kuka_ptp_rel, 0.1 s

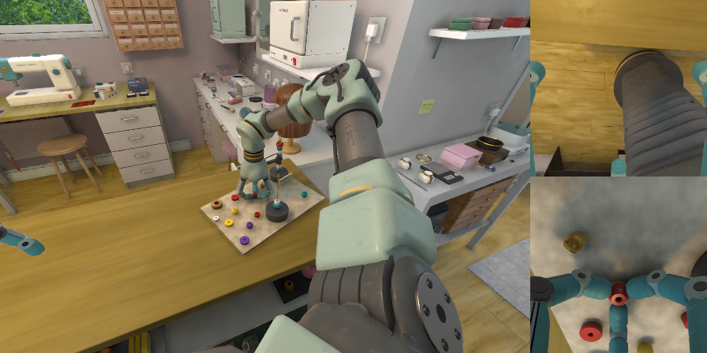R joints -49 117 14 85 -83 65 39, 432 -561 15, 0 0 -100, -58 82 0, 17, tips 0 -16 133, 14 8 133, -14 8 133. L joints 113 14 -86 91 -109 121 -52, 452 7 262, 0 0 -100, 0 -100 0, 142, tips 0 82 147, 71 -41 147, -71 -41 147. Torso joints 302. Head -57 36. Camera 74 -76 533, 44 -68 -59, -83 -55 0

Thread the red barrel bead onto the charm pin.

R: PTP_REL {A1 -0.06, A2 0.01, A3 0.03, A4 -0.05, A5 0.04, A6 0.00, A7 -0.04}
R: GRIP(1.8)
R: SET_thumb({thumb_x 0.0, thumb_y 1.5, thumb_z 0.1})
R: SET_index({index_x 3.2, index_y 1.5, index_z -0.8})
L: PTP_REL {A1 0.00, A2 -0.03, A3 -0.02, A4 -0.05, A5 0.00, A6 0.00, A7 -0.03}
